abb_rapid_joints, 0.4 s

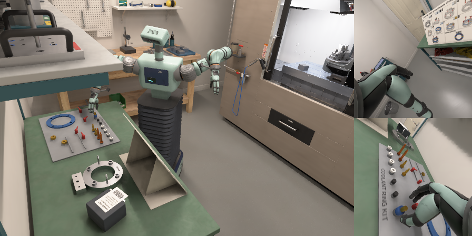R joints 76 98 -82 130 -143 58 -126, 451 -322 77, 0 0 -100, 100 0 0, 42, tips 13 12 104, 20 66 105, 5 67 105. L joints 77 140 -51 129 126 -79 67, 329 449 304, 0 0 -100, -91 -42 0, 81, tips 13 10 103, 18 -89 104, 3 -90 105. Torso joints 230. Base. Camera 1712 572 882, -84 -21 -50, -27 96 5
T_ROB_R: MoveAbsJ [76.3,97.8,-82.1,130.2,-142.7,57.8,-125.9], vmax, fine, tool0;
T_ROB_R: g_MoveTo 41.6;
T_ROB_R: Set_thumb [12.8,12.3,104.4];
T_ROB_R: Set_index [19.8,66.4,105.3];
T_ROB_R: Set_middle [5.2,66.6,105.3];
T_ROB_L: MoveAbsJ [76.9,140.5,-51.3,128.9,125.6,-78.6,67.0], vmax, fine, tool0;
T_ROB_L: g_MoveTo 80.6;
T_ROB_L: Set_thumb [12.7,10.3,103.3];
T_ROB_L: Set_index [17.8,-89.0,104.3];
T_ROB_L: Set_middle [3.4,-89.5,105.2];
Set_torso [230.4];
Set_base [0.0,0.0,0.0];

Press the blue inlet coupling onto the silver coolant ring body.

T_ROB_R: MoveAbsJ [75.4,97.0,-82.3,129.7,-144.1,57.3,-124.9], vmax, fine, tool0;
T_ROB_R: g_MoveTo 35.8;
T_ROB_R: Set_thumb [12.8,16.3,104.4];
T_ROB_R: Set_index [19.8,64.4,105.3];
T_ROB_R: Set_middle [5.2,64.6,105.3];
T_ROB_L: MoveAbsJ [76.8,140.4,-51.1,128.9,125.8,-78.8,67.2], vmax, fine, tool0;
